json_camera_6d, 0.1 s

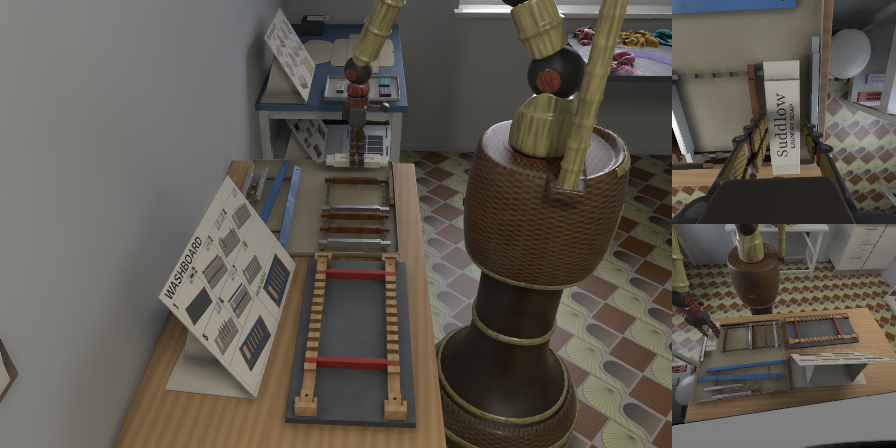R 67 -218 1785, 1 81 59, 5 -59 81, 49. Base. Camera 950, -1 -81 -59
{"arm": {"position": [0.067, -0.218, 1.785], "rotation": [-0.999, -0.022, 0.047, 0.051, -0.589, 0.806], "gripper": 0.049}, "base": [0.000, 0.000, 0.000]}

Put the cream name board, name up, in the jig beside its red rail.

{"arm": {"position": [0.064, -0.213, 1.729], "rotation": [-0.999, -0.018, 0.050, 0.051, -0.588, 0.807], "gripper": 0.037}, "base": [0.000, 0.000, 0.000]}
